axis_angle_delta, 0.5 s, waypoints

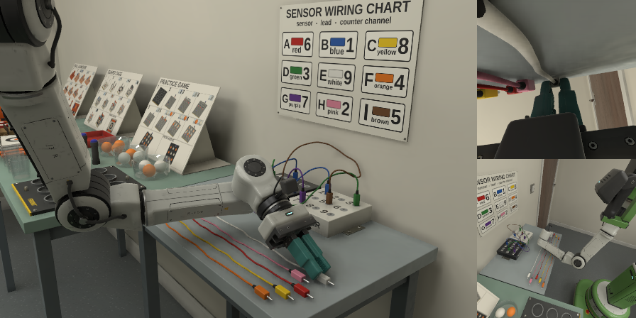R 756 -192 20, 9 -84 -54, 99 11 0, 11. Base. Camera 289 -680 418, 50 82 -28, 85 -52 0

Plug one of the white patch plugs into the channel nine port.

position: 3.8 3.2 11.8; rotation: 0.97 0.04 -0.24 30.1; gripper: 0.0
